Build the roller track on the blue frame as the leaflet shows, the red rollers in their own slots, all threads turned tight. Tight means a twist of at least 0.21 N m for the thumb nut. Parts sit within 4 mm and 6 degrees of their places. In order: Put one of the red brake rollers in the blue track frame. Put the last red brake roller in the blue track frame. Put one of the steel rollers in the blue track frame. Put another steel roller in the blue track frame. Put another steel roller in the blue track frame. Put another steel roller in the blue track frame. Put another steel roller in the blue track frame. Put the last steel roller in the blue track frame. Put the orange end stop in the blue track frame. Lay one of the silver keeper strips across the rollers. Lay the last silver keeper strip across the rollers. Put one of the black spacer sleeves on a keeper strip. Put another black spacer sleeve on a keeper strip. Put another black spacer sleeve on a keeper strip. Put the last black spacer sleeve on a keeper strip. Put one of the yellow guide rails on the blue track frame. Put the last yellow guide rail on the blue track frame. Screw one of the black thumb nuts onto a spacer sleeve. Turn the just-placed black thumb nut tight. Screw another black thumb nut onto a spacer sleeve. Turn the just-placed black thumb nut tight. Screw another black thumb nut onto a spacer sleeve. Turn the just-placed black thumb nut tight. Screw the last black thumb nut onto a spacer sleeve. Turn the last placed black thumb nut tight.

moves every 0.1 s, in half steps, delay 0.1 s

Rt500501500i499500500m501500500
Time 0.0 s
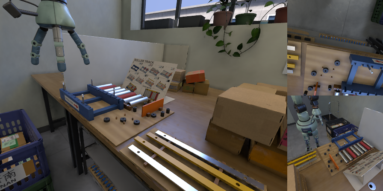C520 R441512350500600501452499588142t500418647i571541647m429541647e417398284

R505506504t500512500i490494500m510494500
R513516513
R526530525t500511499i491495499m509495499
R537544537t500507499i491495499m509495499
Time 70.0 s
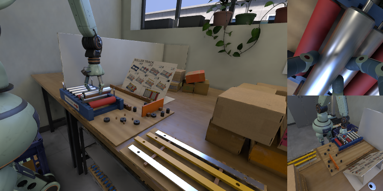C520 R440561425505600496427507568036t500466646i517515643m483515643e420421394

hold
R500498500
hold
R500500500497500500500
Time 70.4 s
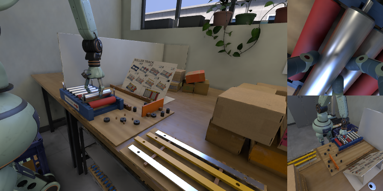C520 R440562425505600496427507568036t500466646i517515643m483515643e420421395

R502506501493500505500
R502510504491500508500
R503510505492500507500
R505508507
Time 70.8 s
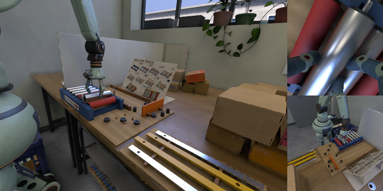C520 R440564425501600490426507567036t500466646i517515643m483515643e422424397

R505508504502500497500
R500506500507500495500
R497502500
R497502498502500497500t500512497i495494498m504494498
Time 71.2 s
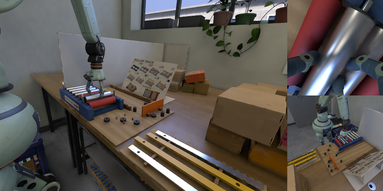C520 R440566426503600493427507568035t500466646i516515643m484515643e422425397

Rt500504499i499498499m501498499
R498498499t500499500i501501500m499501500
Rt500497500i503501500m497502500
Ri503501500
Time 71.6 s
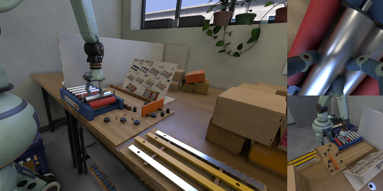C520 R440566425504600494427507568038t500464647i517516643m483515643e422424397

hold
Rt500498500
Rm498501501
hold
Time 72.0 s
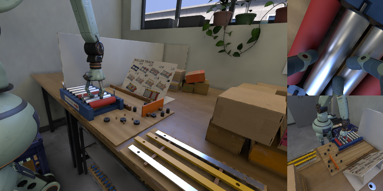C520 R440566425504600494427507568041t500463647i519516643m482516643e422424397

Rm498502501
Rt500498500
hold
hold
Rm498503501
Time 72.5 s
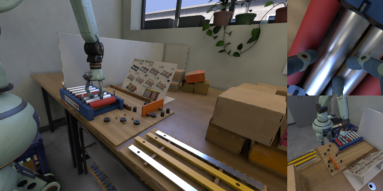C520 R440566425504600494427507568042t500463646i519516643m481516643e422424397

R500492500
R499476502t500498500
R499450502t500501500i505502501m495502501
R500424503t500503500i508502502m493500502
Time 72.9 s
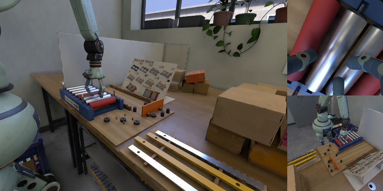C520 R440560426504600494427507568045t500461646i520517643m479518644e420420394

R524428501502500501500t500511500i503497503m497495503
R565458498t500511500i502497502m498496502
R596484497500500503500t500511500m501497501
R609496497502500501500t500505500i497497500m504497500
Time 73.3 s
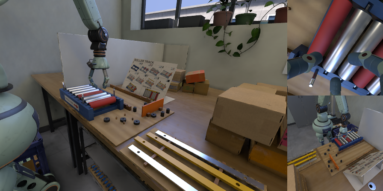C520 R452549425503600495427506568040t500473646i525515646m475515646e422416387

R609500494502500501500t500503500
R609500494502500501500i497498500m504498500
R611500495503500500500t500503499i498499499m502498499
R608502495503500500500t500507498i493496497m507496497
